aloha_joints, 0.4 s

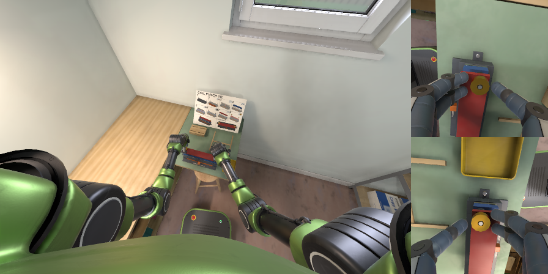R joints -28 8 76 -23 -50 -143, 532 -19 104, 0 0 -100, -100 -1 0, 33, tips 0 -26 145, 12 25 147, -12 24 146. L joints 1 6 78 8 -45 168, 570 217 104, 0 0 -100, 99 -13 0, 33, tips 0 26 146, 12 -24 146, -12 -24 147. Torso joints 824. Base. Head 7 57. Camera 104 9 1016, 54 7 -84, 12 -99 0
[0.014, 0.112, 1.367, 0.134, -0.787, 2.938, 0.26, 0.000, 0.026, 0.146, 0.012, -0.024, 0.146, -0.012, -0.024, 0.147, -0.489, 0.145, 1.325, -0.402, -0.866, -2.494, 0.27, 0.000, -0.026, 0.145, 0.012, 0.025, 0.147, -0.012, 0.024, 0.146, 0.824, 0.000, 0.000, 0.000, 0.124, 0.996]

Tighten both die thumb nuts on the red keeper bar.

[0.013, 0.115, 1.363, 0.138, -0.790, 2.923, 0.17, 0.000, 0.020, 0.146, 0.012, -0.015, 0.147, -0.012, -0.018, 0.147, -0.491, 0.146, 1.321, -0.414, -0.870, -2.470, 0.16, 0.000, -0.021, 0.145, 0.012, 0.019, 0.147, -0.012, 0.019, 0.146, 0.824, 0.000, 0.000, 0.000, 0.124, 0.996]
